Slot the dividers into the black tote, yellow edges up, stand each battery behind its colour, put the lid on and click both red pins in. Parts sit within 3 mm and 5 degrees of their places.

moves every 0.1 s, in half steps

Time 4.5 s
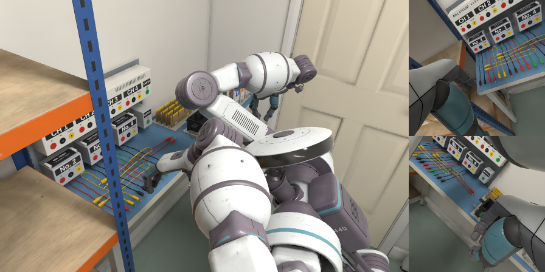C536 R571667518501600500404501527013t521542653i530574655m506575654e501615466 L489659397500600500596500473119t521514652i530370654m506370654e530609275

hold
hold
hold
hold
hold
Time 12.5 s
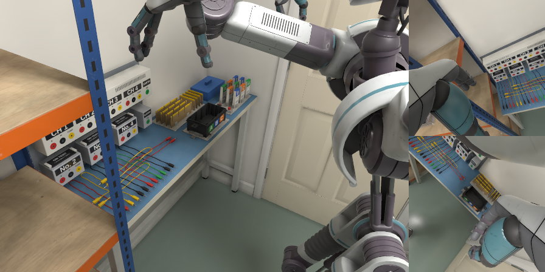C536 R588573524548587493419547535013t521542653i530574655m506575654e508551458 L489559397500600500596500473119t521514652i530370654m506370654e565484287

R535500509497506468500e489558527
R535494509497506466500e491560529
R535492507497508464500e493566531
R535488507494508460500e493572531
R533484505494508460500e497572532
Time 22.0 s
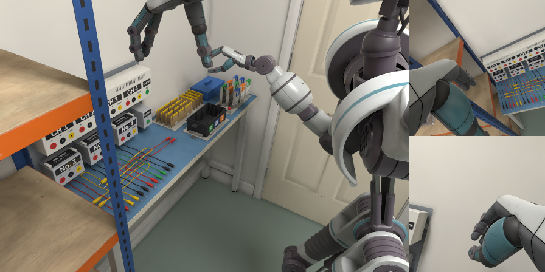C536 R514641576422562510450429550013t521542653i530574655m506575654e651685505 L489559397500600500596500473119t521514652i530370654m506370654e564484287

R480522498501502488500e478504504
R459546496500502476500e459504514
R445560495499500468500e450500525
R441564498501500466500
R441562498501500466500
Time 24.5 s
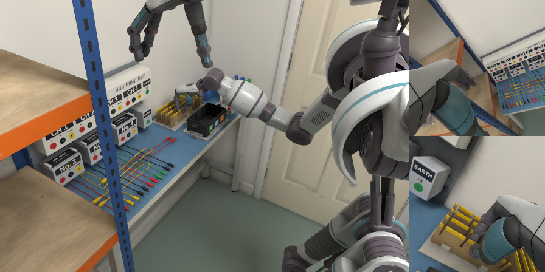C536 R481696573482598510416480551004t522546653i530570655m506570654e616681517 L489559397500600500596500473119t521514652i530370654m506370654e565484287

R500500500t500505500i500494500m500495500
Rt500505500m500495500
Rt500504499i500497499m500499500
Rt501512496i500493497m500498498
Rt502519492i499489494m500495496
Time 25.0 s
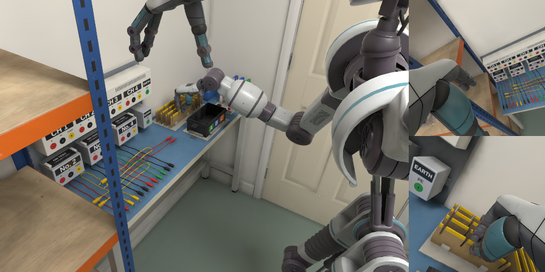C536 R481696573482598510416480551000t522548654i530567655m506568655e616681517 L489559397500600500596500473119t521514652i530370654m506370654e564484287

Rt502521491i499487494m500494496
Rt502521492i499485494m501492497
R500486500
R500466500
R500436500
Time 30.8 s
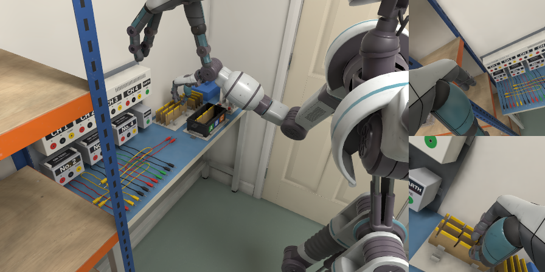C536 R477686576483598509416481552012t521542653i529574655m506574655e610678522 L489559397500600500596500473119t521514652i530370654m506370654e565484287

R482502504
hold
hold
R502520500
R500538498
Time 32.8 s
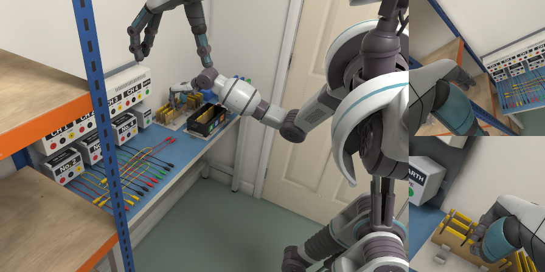C536 R474696576482598510417480551000t522549653i531567655m505568654e609680519 L489559397500600500596500473119t521514652i530370654m506370654e564484287

hold
R500476500
R500450500
R500416500
R508402495
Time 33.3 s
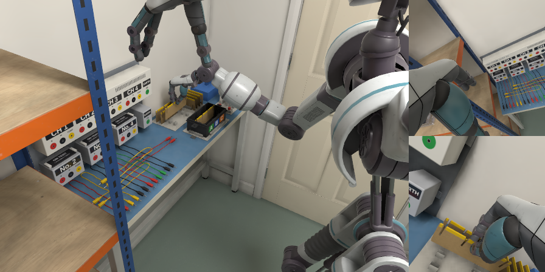C536 R474684576482598510417479551000t521549653i531567655m505568654e608678521 L489559397500600500596500473119t521514652i530370654m506370654e564484287

R537410486500500498500e508488517
R570438475498500496500
R595470467498500496500
R605494464498500496500
R611508461495500494500
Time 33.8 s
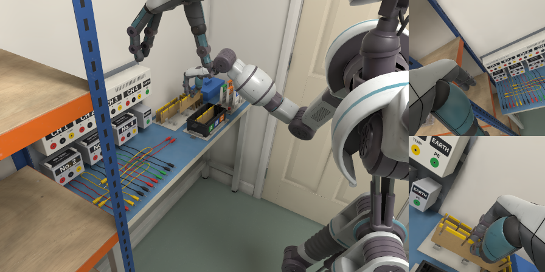C536 R495673569484598509417481552000t521549653i531567655m505568654e620678523 L489559397501600500596499473119t521514652i530370654m506370654e564484287

R609508461495500494500
R601508464495500494500
R587508469
R554506481498498496500
hold
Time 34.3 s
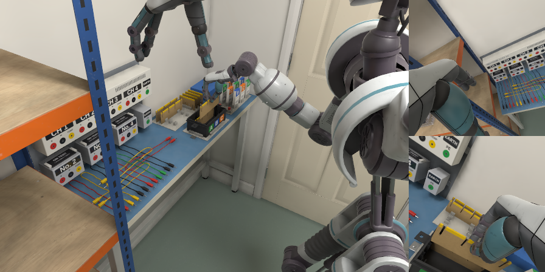C536 R516674562486599507416485552000t521549653i531567655m505568654e641681517 L490559397500600500596500473119t521514652i530370654m506370654e564484287

hold
hold
hold
R500500500500500498500
R502504500500502500500i498486494m501494498
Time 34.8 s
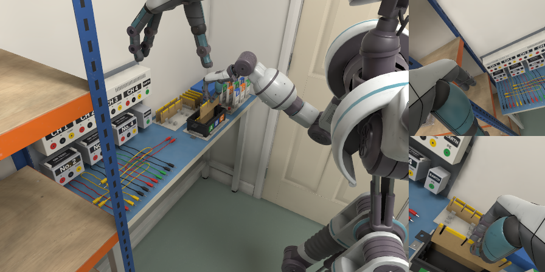C536 R516674562487599506416486552000t521549653i531567655m505568654e641680518 L489559397500600500596500473119t521514652i530370654m506370654e564484287

R502514502500504502500
R502524500500504504500
R500528500
R500540500
R500552500
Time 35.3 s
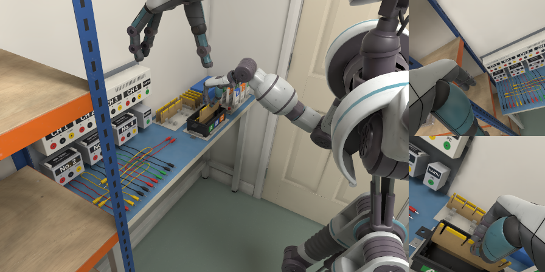C536 R516682562486599507417484554000t521549653i529567654m506568654e643682513 L489559397500600500596500473119t521514652i530370654m506370654e565484287

R500562500
R500562502
R500550500
R500526500
hold
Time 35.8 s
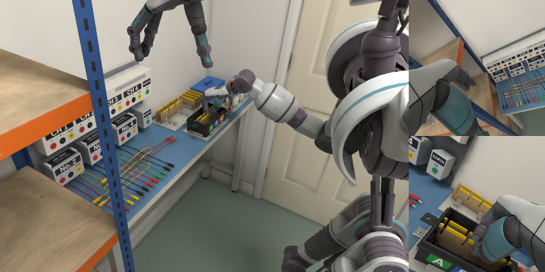C536 R516694563486599507417484553000t521549653i529567654m506568654e646685508 L489559397500600500596500473119t521514652i530370654m506370654e565484287

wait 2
Rt501510497i500493498m500497499
Rt500499500i500499500m500499500
Ri500501500m500501500
hold
Rt500500499i500501500m500502500
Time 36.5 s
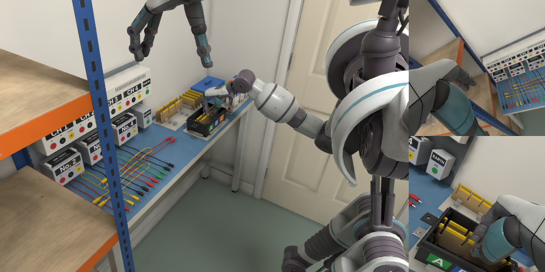C536 R516694563486599507417484553002t521547653i529568655m506569654e646685508 L489559397500600500596500473119t521514652i530370654m506370654e564484287

Ri500501500
Rt500498500i500503500m500503500
Ri500503499m500502500
hold
Ri500502500
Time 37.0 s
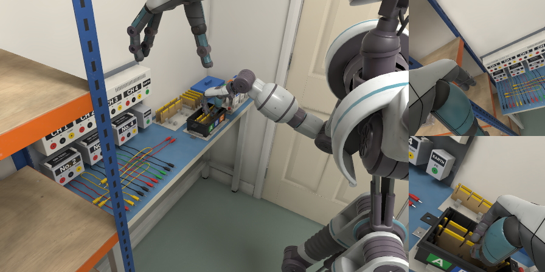C536 R516694563486599507417484553006t521545653i529571654m506572655e646685508 L489559397500600500596500473119t521514652i530370654m506370654e564484287

R500490500i501501501
R500476500t501499500
R488458505t501497500i501502500m500503500
R467446513e451492531
R438454524m500502500
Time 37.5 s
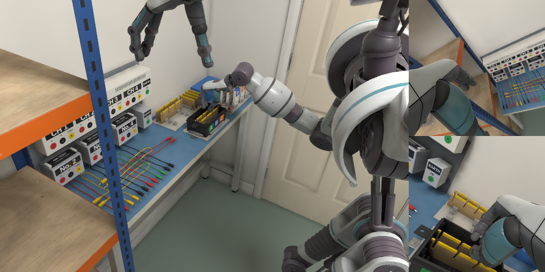C536 R512684564485599507417484553011t521543653i530574654m506574654e642683512 L490559397500600500596500473119t521514652i530370654m506370654e565484287

R413482533502500502500
R399504540
R395510540502498504500
R396508542
R397510540504498504500
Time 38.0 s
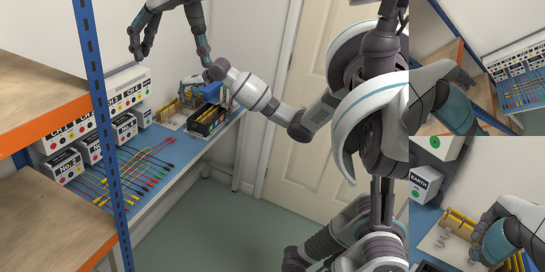C536 R485685574484598508417482552012t521542653i530574654m506574655e618680520 L489559397500600500596500473119t521514652i530370654m506370654e565484287

R399508540
R407508535504500504500
R430506527502500504500
R467504511
hold
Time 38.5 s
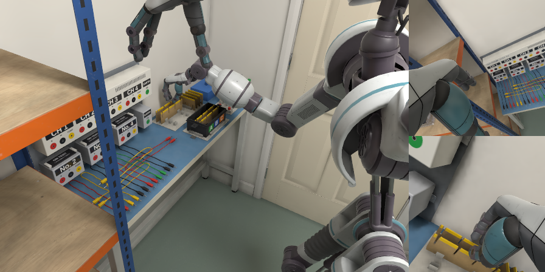C536 R468686580483598509416481551012t521542653i530574654m506574655e600675523 L489559397501600500596499473119t521514652i530370654m506370654e565484287

hold
hold
R500502500
hold
R498506502
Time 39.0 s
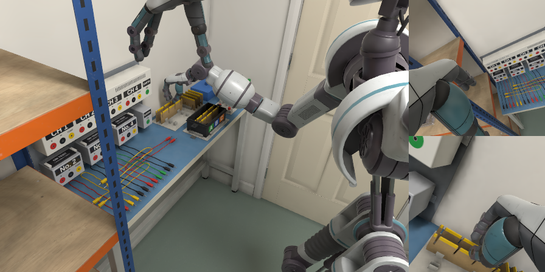C536 R468686580482598510417480551012t521542653i530574654m506574654e601676522 L489559397500600500596500473119t521514652i530370654m506370654e565484287

hold
hold
hold
R500516498
R500534498
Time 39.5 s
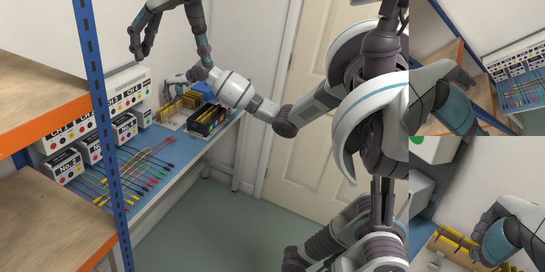C536 R468689580482598510417480551012t521542653i530574654m506574655e601676522 L489559397500600500596500473119t521514652i530370654m506370654e565484287

R500546498
R500544500t500501500i500499500m500498500
R498528502t500504500i500496500m500495500
R498510502m500495500
Rt500504500i500495500m500495500
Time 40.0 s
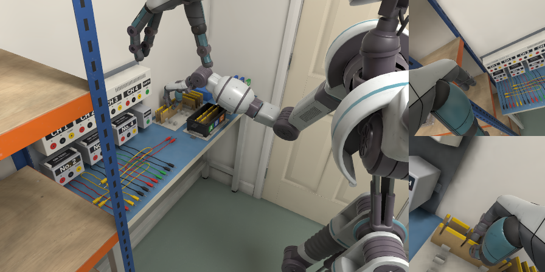C536 R468696580482598510417480551005t522545653i530571655m506570655e602677520 L489559397500600500596500473119t521514652i530370654m506370654e565484287

Rt500504500i500495500m500495500
Ri500495500m500495500
Rt500499500i500499500m500499500
Rt501507497i500496498m500498498
Rt502516494i500492496m500496497
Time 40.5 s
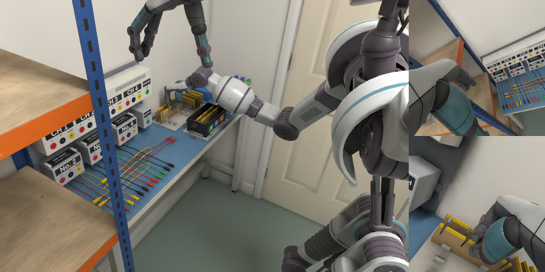C536 R468696580482598510416480551000t522547653i530567654m506567655e602677520 L489559397500600500596500473119t521514652i530370654m506370654e564484287

Rt502521492i499488495m500494496
Rt502519493
R500498500m501493497
R500496500
hold
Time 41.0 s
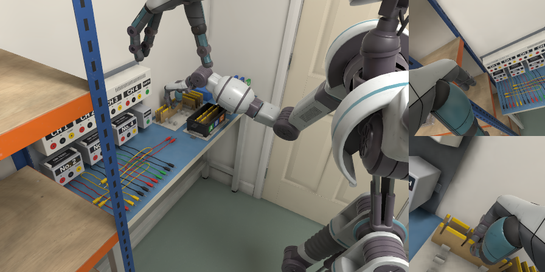C536 R468696580482598510416480551000t521548652i529566654m506567654e602677520 L489559397500600500596500473119t521514652i530370654m506370654e565484287

hold
hold
R500480500
R500458500
R500430500
R504416498
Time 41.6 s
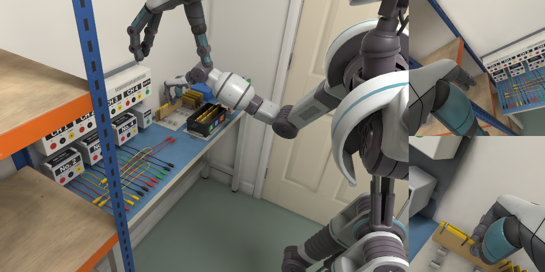C536 R468688580482598510417480551000t521548652i529566654m506566654e601676522 L489559397500600500596500473119t521514652i530370654m506370654e565484287

R519412490
R540422482500500498500e513494513
R566452474
R585482464498500496500
R597502460
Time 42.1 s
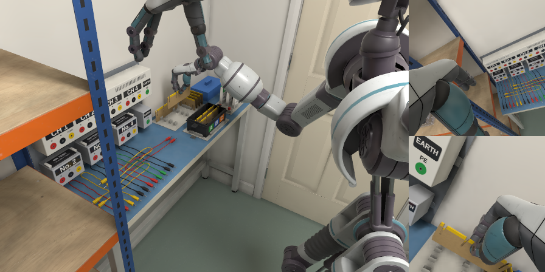C536 R481672575483598510417480552000t521548652i529566654m506566654e608676524 L489559397501600500596499473119t521514652i530370654m506370654e564484287

R597504460496500496500
R596508458
R596508458495500494500
R596508458
R595506461497500494500
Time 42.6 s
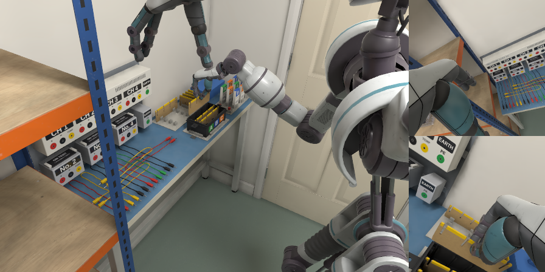C536 R506673565485599508416483552000t521548652i529566654m506566654e631680519 L489559397501600500596499473119t521514652i530370654m506370654e564484287

R589508463
R577506468498498496500e563508470
R548506481e538506480
Re514500495
hold
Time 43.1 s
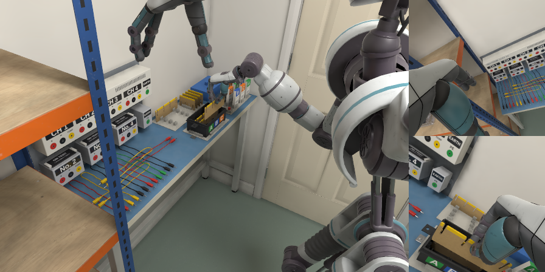C536 R522674559487599507416485552000t521548652i529566654m506566654e645682513 L490559397500600500596500473119t521514652i530370654m506370654e564485287

R498502500498500498500
hold
hold
R500510500502498502500
R500522500502498504500
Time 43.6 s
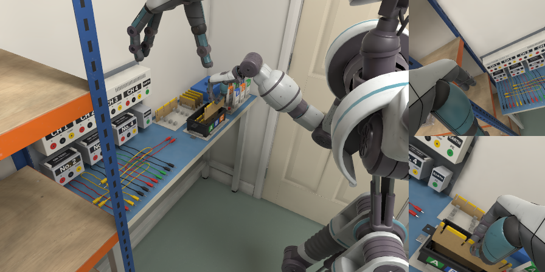C536 R521675559487599506415485551000t521548652i529566654m506566654e645682513 L489559397500600500596500473119t521514652i530370654m506370654e565484287

R502530500
R500530500
R500536500500498500500
R500544500
R500550500
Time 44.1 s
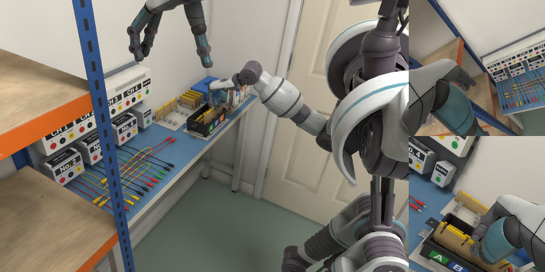C536 R521682559486599507415484550000t521548652i529566654m506566654e649684509 L489559397500600500596500473119t521514652i530370654m506370654e564484287

R500548500
R500530502
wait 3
Rt501509497i500494498m500497499
Rt500501500i500499500m500499500
Rt500499500i500501500m500501500
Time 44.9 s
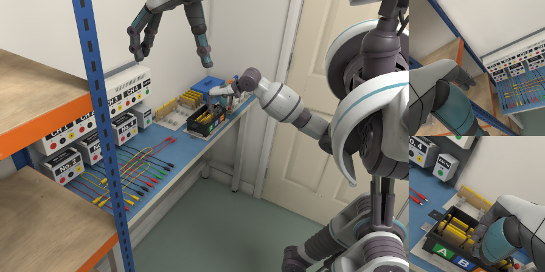C536 R521690559486599507415484550000t522548652i529567654m506567655e650685506 L489559397500600500596500473119t521514652i530370654m506370654e564484287

hold
Rt500500499i500501499m500501499
Rt500499500i500501500m500501500
Rt500499500i500502500m500502500
Rt500499500
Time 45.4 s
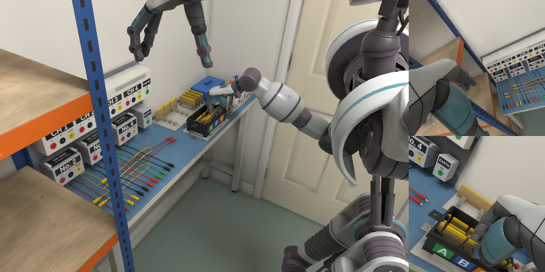C536 R521690559486599507415484550003t521545652i529569654m506569654e650685506 L489559397500600500596500473119t521514652i530370654m506370654e564484287

R500492500
R500476498t500499500i500502500m500503500
R486460505502500502500t500497500i500504500m500504500
R465448515t500497501m500504500
R436458528502502504500
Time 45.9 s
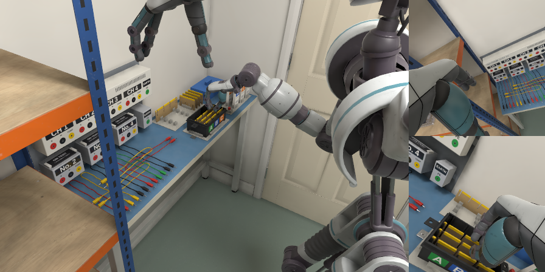C536 R518683560485599508415483550010t521543653i529573654m506573654e646684510 L490559397500600500596500473119t521514652i530370654m506370654e564484287

R413484539503502506500
R400508542503500506500
R396512544505500508500
R396512546505502508500e410498509
R398514544505502508500
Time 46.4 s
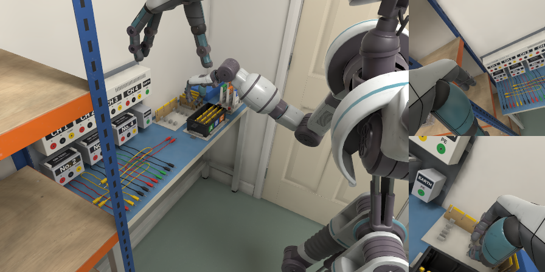C536 R493683571480598510417478551012t521542653i529574654m506574654e624682517 L489559397500600500596500473119t521514652i530370654m506370654e565484287

R398514544507502507500
R396514544507500509500
R400514544505500510500
R406512541505502508500
R431510531505502506500
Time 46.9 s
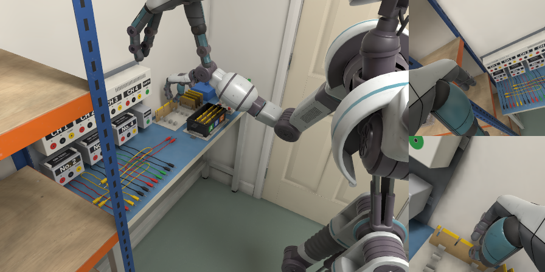C536 R467686582475596514418472550012t521542653i529574654m506574654e602678519 L489559397500600500596500473119t521514652i530370654m506370654e565484287

R465506513i501500500
hold
hold
hold
hold
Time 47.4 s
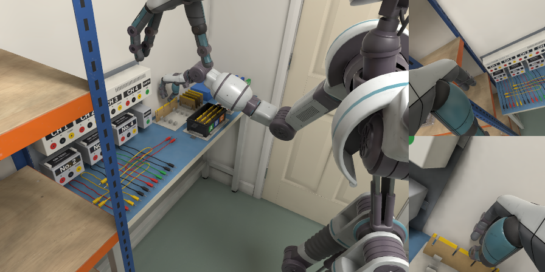C536 R462686584474595515419470550012t521542653i530574654m506574654e598677519 L490559397500600500596500473119t521514652i530370654m506370654e565484287

hold
R498502500
hold
hold
R500500500
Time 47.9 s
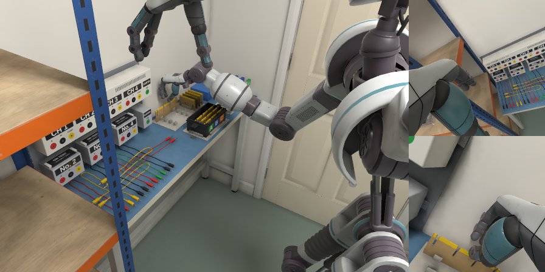C536 R462686584474595515419470550012t521542653i530574654m506574654e598677519 L489559397500600500596500473119t521514652i530370654m506370654e564484287

hold
R500504500
R496518502
R494534503
R496544500
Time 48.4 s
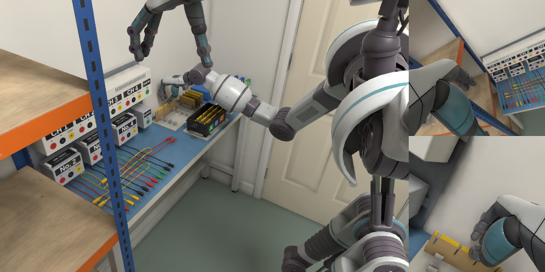C536 R461690584474595515419470550012t521542653i530574654m506574654e598677518 L489559397500600500596500473119t521514652i530370654m506370654e564484287

R498544500t500502500m500499500
R500530502t500506500i500497500m500495500
R498510502
Rt500505500i500496500m500495500
Rt500505500i500496500m500495500
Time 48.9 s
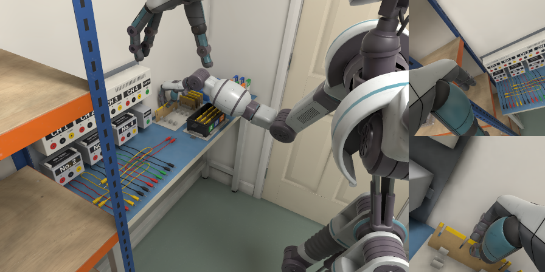C536 R461696584474595515419469550004t521547654i530571654m506570655e598678517 L489559397500600500596500473119t521514652i530370654m506370654e565484287

Rt500500499m500500499
Rt500500499i500496500m500501499
Rt501507498i499498499m500497499
Rt502516495i499494497m500494498
Rt502523492i499490495m500492497
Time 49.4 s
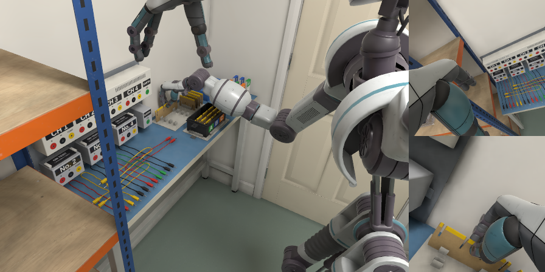C536 R461696584474595515419470550000t521548653i530568654m506569655e598678517 L489559397500600500596500473119t521514652i530370654m506370654e564484287

Rt502522492i500488495m500492496
R500498500
hold
hold
hold
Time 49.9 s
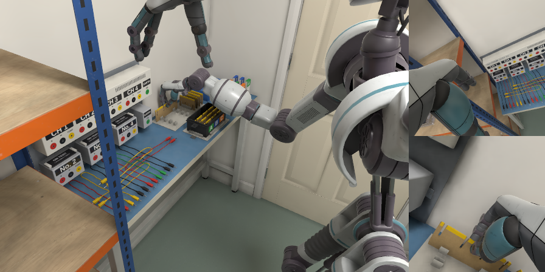C536 R461696584474595515419470550000t521549653i530568654m505568654e598678517 L489559397500600500596500473119t521514652i530370654m506370654e565484287

R500480500
R500456500
R500428500
R504414498
R521412492500500498500
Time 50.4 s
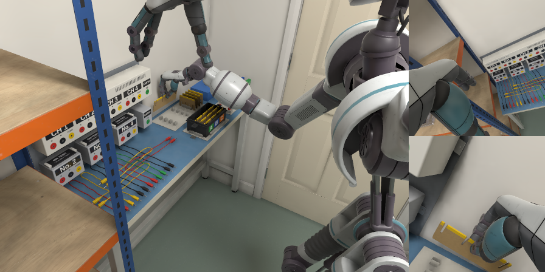C536 R462680584474595515419469550000t521550653i530568654m505567654e597676520 L489559397500600500596500473119t521514652i530370654m506370654e565484287

R543426484498500496500
R570456473495500494500
R587484467493500493500
R597502464493500491500e573520491
R599506464495498490500e575518489
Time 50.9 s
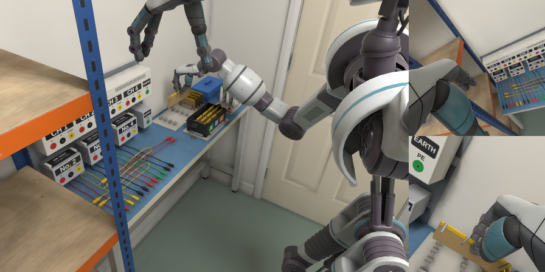C536 R482673577478597512418475551000t521550653i530568654m505567654e609678522 L489559397501600500596500473119t521514652i530370654m506370654e564484287

R597508464495498490500
R595508465493500491500
R589506467493500491500
R578506472495500490500
R547504483
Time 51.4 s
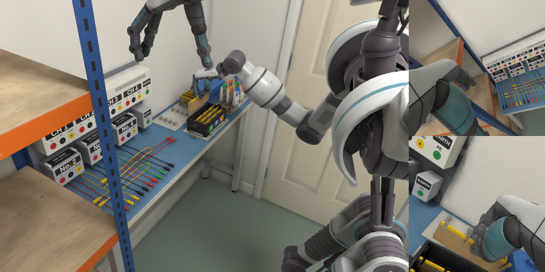C536 R505674569485598509416483552000t521550653i530568654m505567654e628681519 L489559397501600500596500473119t521514652i530370654m506370654e564484287

hold
hold
R498504500498500498500
R500504500
R500510500498496496500
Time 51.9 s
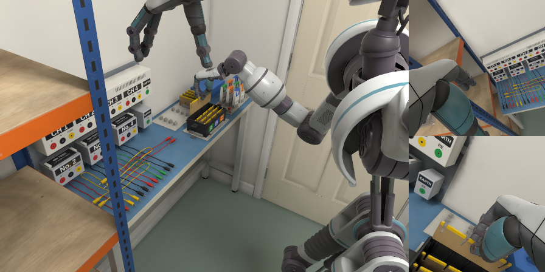C536 R505675569486599508416484552000t521550653i530568654m505567654e629681519 L489559397501600500596499473119t521514652i530370654m506370654e564484287

R500520502497494494500
R500526502
R500532500498498498500
R500538500
R500546500500500500500
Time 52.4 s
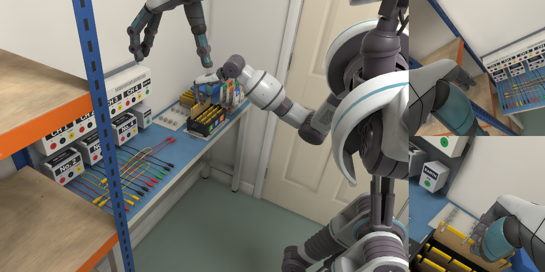C536 R505683569489599505414487550000t521550653i530568654m505567654e631681518 L489559397500600500596500473119t521514652i530370654m506370654e564484287

R500550500t501520493m501492497
R500550500
R500530500
R500512500
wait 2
Rt501515495i499492497m501494497
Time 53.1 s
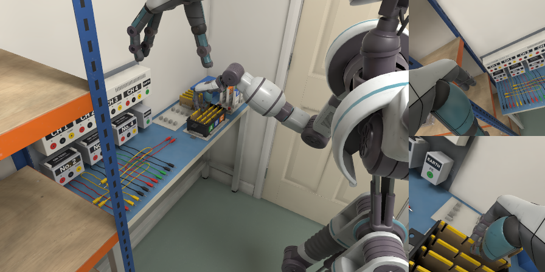C536 R505691569489599506414487550000t521549653i530568654m505567654e633683515 L489559397500600500596500473119t521514652i530370654m506370654e565484287

Rt500505498i500497499m500498499
Rt500499500i500501500m500501500
hold
Ri500501500m500501500
Rt500500499i500501500m500501500
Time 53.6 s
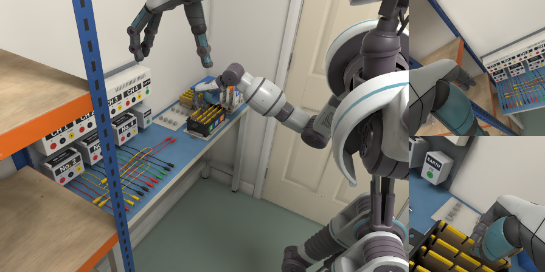C536 R505691569489599506414487550002t521547654i530569654m505569654e633683515 L489559397500600500596500473119t521514652i530370654m506370654e564484287

Rt500497500i500503500m500503500
Ri500503500m500503500
hold
Rt500498500
R500498500
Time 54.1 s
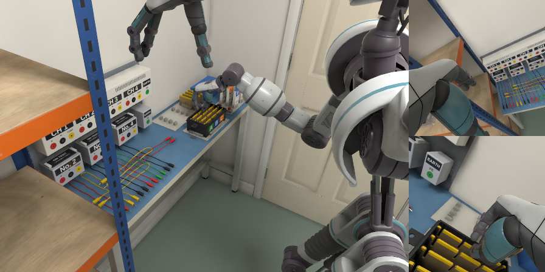C536 R505691569489599506414487550008t521544653i530572654m505572654e633683515 L489559397500600500596500473119t521514652i530370654m506370654e564484287

R500484500
R500468502500502500500t500498500i500501501m500502500
R499452512500510500500
R496446524498520500500i500501500
R494462537496530500500
